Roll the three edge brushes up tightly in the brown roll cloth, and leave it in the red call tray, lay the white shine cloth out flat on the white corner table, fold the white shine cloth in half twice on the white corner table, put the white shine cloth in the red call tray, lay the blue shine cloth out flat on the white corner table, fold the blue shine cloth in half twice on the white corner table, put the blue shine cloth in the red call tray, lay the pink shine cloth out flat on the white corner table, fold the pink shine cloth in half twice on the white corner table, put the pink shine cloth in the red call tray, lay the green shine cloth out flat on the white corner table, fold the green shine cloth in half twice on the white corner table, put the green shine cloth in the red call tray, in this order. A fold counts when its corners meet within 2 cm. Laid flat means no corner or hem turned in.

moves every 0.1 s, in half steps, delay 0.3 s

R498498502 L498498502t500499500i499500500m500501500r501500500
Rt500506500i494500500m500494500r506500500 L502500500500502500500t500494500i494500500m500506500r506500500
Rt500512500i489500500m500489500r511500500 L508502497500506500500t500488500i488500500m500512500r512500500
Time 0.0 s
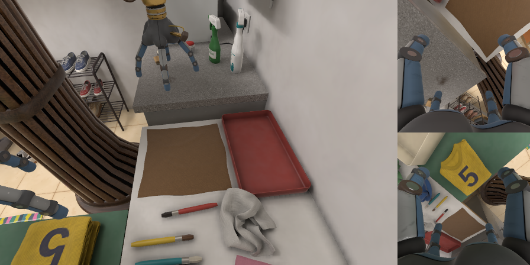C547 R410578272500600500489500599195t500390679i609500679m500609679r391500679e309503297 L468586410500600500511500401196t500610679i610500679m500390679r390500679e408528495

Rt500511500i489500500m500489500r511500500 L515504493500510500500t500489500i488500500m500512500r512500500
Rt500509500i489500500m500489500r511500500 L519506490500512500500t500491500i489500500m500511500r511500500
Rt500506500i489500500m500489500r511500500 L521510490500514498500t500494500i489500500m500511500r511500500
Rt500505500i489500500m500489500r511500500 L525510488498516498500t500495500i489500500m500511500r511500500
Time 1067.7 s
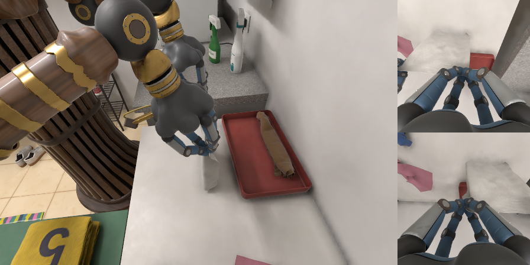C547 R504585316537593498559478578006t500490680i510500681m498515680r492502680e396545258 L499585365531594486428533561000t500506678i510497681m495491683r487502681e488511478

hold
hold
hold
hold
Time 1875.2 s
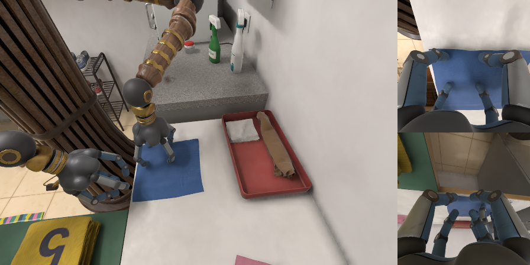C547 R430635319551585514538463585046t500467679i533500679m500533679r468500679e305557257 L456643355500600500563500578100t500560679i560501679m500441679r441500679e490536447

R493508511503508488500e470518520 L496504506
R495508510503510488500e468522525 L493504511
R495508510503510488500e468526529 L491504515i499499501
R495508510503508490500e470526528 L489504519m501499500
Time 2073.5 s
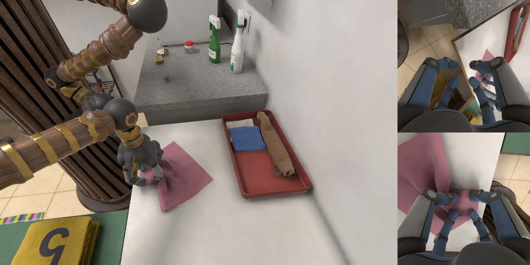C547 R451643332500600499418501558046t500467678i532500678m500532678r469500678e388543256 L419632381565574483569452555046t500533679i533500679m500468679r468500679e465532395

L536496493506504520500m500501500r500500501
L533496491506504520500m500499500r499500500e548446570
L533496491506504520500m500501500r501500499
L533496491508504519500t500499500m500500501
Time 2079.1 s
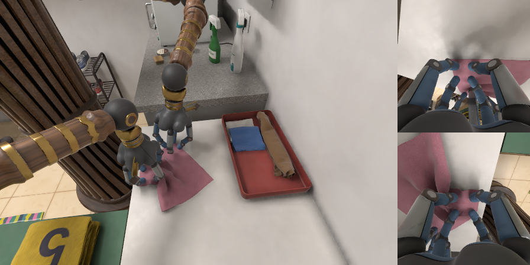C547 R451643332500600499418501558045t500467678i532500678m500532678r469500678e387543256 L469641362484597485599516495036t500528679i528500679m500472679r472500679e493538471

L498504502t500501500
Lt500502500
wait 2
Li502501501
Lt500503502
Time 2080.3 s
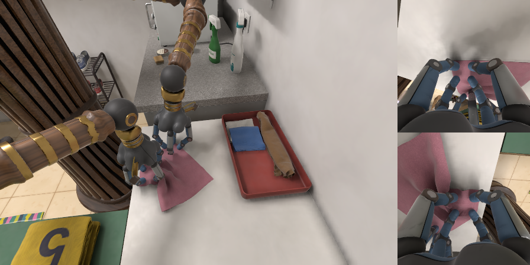C547 R451643332500600499418501558046t500467678i532500678m500532678r469500678e387543256 L468642363486598485599515502036t500528679i527500679m500472679r472500679e493539471

Rm501503501 L483504511504484498500e500502500
Rt500497501i503500501m501503501 L485504511504484498500i502499501
Rt500497501r496499502 L485504511504484500500
R498506502t500497501i503500501m500503501 L485504511504486500500i503499501
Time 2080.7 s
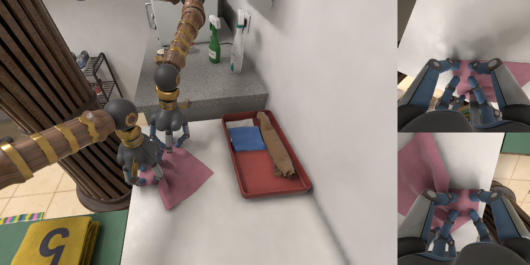C547 R451643332500600499418500558047t500466678i534500679m500534678r466500678e387543256 L465642365490598485598512513037t500528679i528501679m500472679r472500679e493537471

L483504511504486500500
Rm500503501 L483504509504484500500
Ri503500500m500503501 L483504509504484498500
L483504509504484498500
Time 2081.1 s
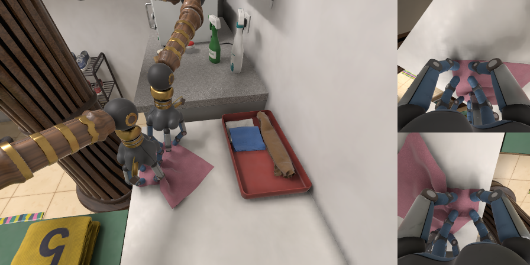C547 R451643332500600499418500558049t500466678i534500679m500534679r466500678e387543256 L463642367493599487596510524037t500528679i528500679m500472679r472500679e493537470

Ri503500501r495499502 L483504507504486500500i502499501
Rt500497502m500504501 L483504507504486500500
L483504509504484500500e499502490
L483504509504484500500
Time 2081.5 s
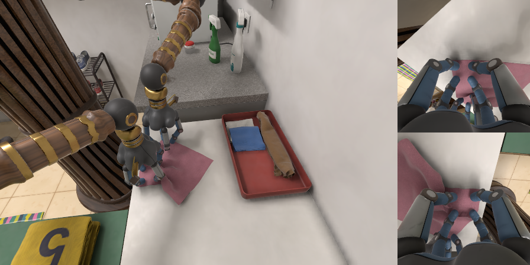C547 R451643332500600499418500558049t500466678i536500678m500534679r466500678e387543256 L460642368496599490593508536037t500529679i528500679m500472679r472500679e493538469

L483504507504484500500t500501501
R498506502502502502500 L483504507504484500500
R498506502502504502500i501499501 L483504507504486500500
Rt500496501m500502501 L483504507504486500500t500501500
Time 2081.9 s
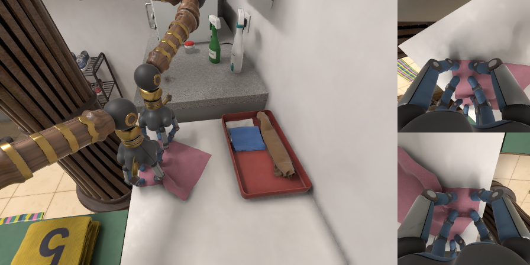C547 R451643332500600499418501558050t500466679i536500679m500535679r465500679e387543256 L457642369498600492588505547037t500529679i528500679m500472679r472500679e493538466

R496506502500502502500 L480504506504484500500t500500499
R496506502500504502500m499501501 L480504506504484502500
Ri501500500 L482502505504484502500
R498506502500504500500 L482502505502486500500i504500502
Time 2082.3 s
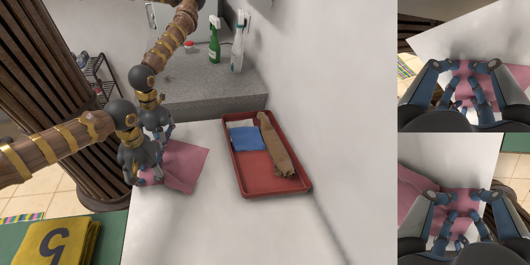C547 R451643332500600500419500559051t500465679i535500679m500536679r465500679e387544256 L453643371500600496582503557037t500529679i528500679m500472679r472500679e492539464

R498506502500504500500 L480502506502486500500
R498506500500504502500t500498501i500501500 L480502506504484500500
L482502503502484500500i504499502e499502488
R498506502500502502500 L482502503500486500500i504499502e500502494
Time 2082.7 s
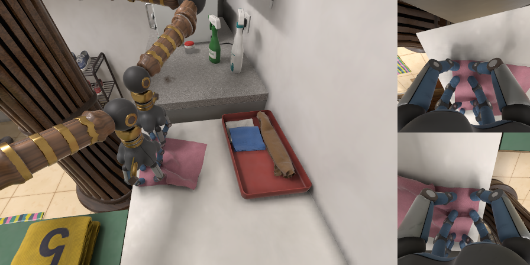C547 R451643333500600500421500561051t500464679i535499679m500535679r465500679e386544256 L450643371500600498575502566037t500528678i527500678m500472679r472500679e492541462

R496506502500502500500r497499502 L482502503500486500500e498512496
R496506502500502500500r498499501 L482502503500486500500i505499502
R498506500500502502500 L488502503500490500500
Rt500499501m500501501r498500501
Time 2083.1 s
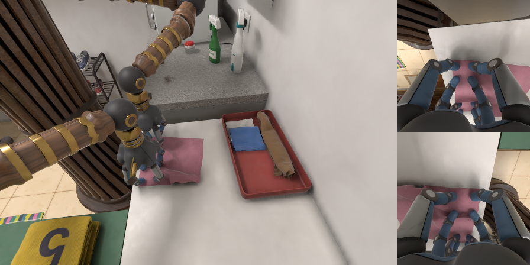C547 R451643333500600500422500562051t500465679i535500679m500535679r464500679e386544255 L446643372500600499567501574036t500528678i527500679m500472679r472500679e492542461

hold
Rt500499501
Rm501501500
Rr499499501 L496502504
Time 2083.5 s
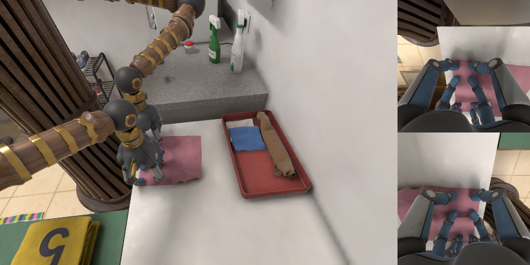C547 R451643332500600501422500563051t500465679i535500679m500535679r464500679e386544255 L445643372500600500563501578036t500528678i528500679m500472679r472500679e491543460

L496502506
L498504506
Rr499499500 L498504506r500500499
Rm501500500 L499504508
Ri499499500 L499504508i505501502
Rr499499500 L499502508
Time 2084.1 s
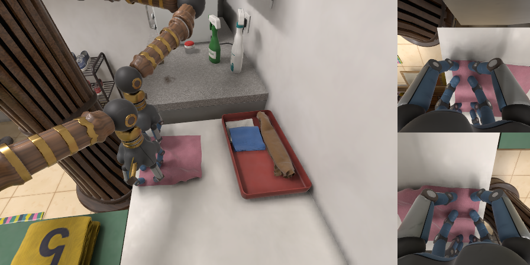C547 R451643332500600501422500563051t500465679i535500679m500535679r465500679e386544255 L444643372500600499563501578036t500528678i528499679m500472679r472500679e492543461

R496506502 Lt500500501i505502502r500500501
Rm500499500 L498504506
Rt500496500i502500500m500502500r497499500 L498502504m500499499
R496498502i503500500 L496494504
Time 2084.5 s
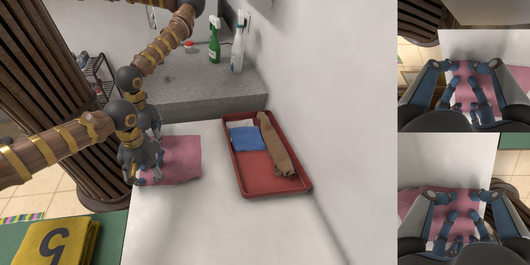C547 R451643332500600500422500563050t500465679i534500679m500535679r465500679e386544255 L444643373500600499563501578036t500528678i528499679m500472679r472500678e492543462

R498490502t500495500i504500500m500504500r496499500 L496488504t500501500i505502502r499500500
R500482502t500496500i504500500m500504500r497500500 L496482504i502501501
R500480502i503500500m500503500 L496478502i498500499m500500501
R498480502i503500500m500503500r498501500 L496478502i496499499
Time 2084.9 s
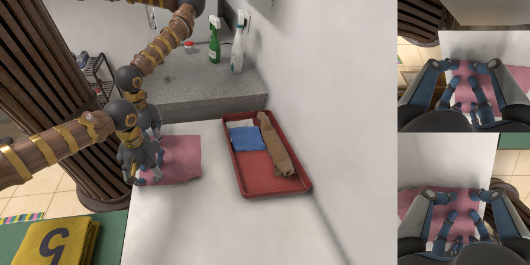C547 R451642332500600500422500563054t500462679i536500679m500536679r463499679e386544255 L444642374500600500563501578037t500528679i531500680m500472678r472500679e492543462

R500482504t500498500i504500500m500504500r497501500 L494482502t500501500i497499499m500499501r499500500
R507486507t500497500r496501500 L488486505499504492500i499499499m500499500
R511492511i503500500m500503500r497500500 L479488510499508486500t500501500r499500500
R511496513t500497500i504500500m500504500r496500500 L475490512499508484500e500480470
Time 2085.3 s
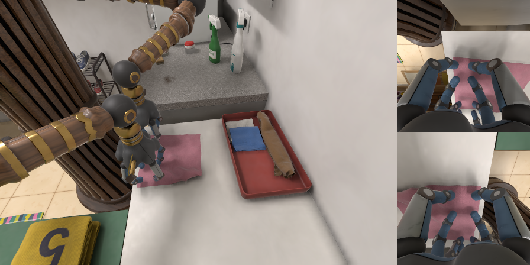C547 R451638332499600501422499563061t500459679i540500679m500540679r460500679e386542255 L444638374500600499563501578038t500529679i530501680m500471679r471500679e492541462

R509498513 L475490510499508482500t500501500i501500500m500499500r499500500
R509498511t500496500i505500500m500505500r495500500 L475490510499508482500i501500500
R511496513i502500500m500502500r497500500 L475490510499508482500t500501500i502500500m500498500r498500500
R511496513t500495500i505500500m500505500r495500500 L475492512499508482500r499500500
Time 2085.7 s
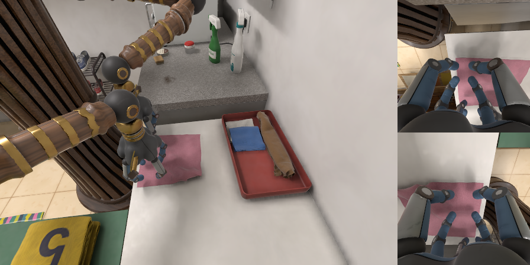C547 R453637334499600501422499563069t500456679i544500679m500544679r456500679e390542257 L440635375510600498567495574040t500530679i529500679m500471679r470500679e492537456

R511496513t500497500i502500500m500502500r498500500 L475492512501508482500t500501500r499500500
R511496513t500495500i506500500m500506500r495500500 L475492510501508482500r499500500
R511496513t500498500i503500500m500503500r498500500 L475492510499508482500
R511496513t500495500i506500500m500506500r494500500 L475496510499508484500
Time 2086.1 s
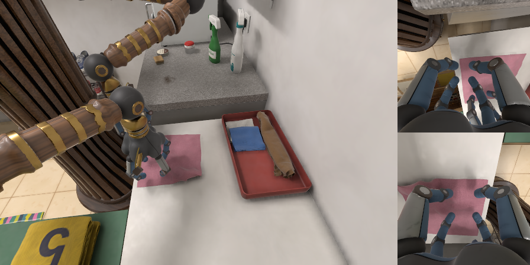C547 R456637337499600501422499563078t500451679i549500679m500549679r451500679e393542258 L435633377523597496570486570042t500531679i531500679m500469679r469500679e491535447

R511496515t500498500i502500500m500502500r497500500 L475500510499506482500
R512500519500502500500t500495500i504500500m500504500r495500500 L475502508499506482500
R510502525t500498500r498500500e525500514 L475502508499508482500t500501500i501500500m500499500
R508502527500504498500t500496500i504500500m500504500r496500500e525502516 L473502508501508482500
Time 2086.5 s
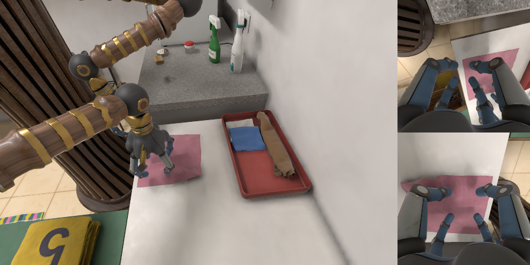C547 R459636339499600501422499563088t500446679i554500679m500554679r447500679e396542260 L430632379535593494571478566043t500531679i531500679m500469679r468500679e487536435

R508502527t500498500r498500500 L473502508501508482500
R508504527500502500500t500497500i503500500m500503500r496500500 L473502508499508482500e467506436
R510502527500504500500 L473502508499508482500e462490427
R510502527500504500500t500497500i503500500m500503500r497500500 L475502508499508482500e453476417
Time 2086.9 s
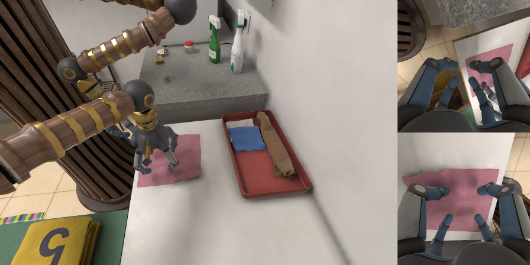C547 R461637344500600501424499565095t500442679i557500679m500557679r443500679e401543263 L425632380547588491572468562045t500532679i532500679m500468679r468500679e482539422

R510502527498504500500 L475502508499508482500r499500500e447474416
R510502527t500497500i503500500m500503500r497500500 L473502508499508482500e439476415
R508502527500502498500i503500500 L475502508501506484500e440482425
R508502527500504498500t500497500i503500500m500503500r497500500 L484500505501504490500e464486457
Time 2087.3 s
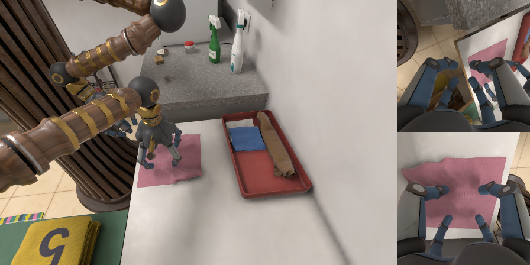C547 R463637350499600500426499567101t500440679i560500679m500560679r440500679e407545267 L420633381558580486570459558045t500532679i532500679m500468679r468500679e471536404

R508502529500504500500i503500500m500503500
R510504529t500497500i503500500m500503500r497500500
R510504525500502500500
R505500516m500502500
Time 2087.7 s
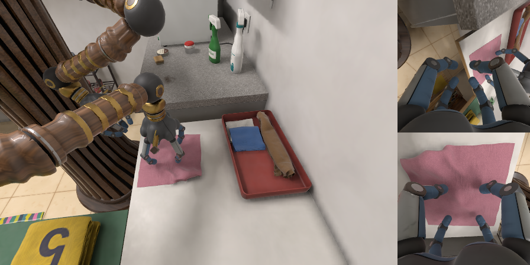C547 R466638355500600500427500569106t500437679i563500679m500563679r437500679e411547271 L416633382565574483569453555045t500532679i532500679m500468679r467500679e462533393

hold
hold
hold
hold
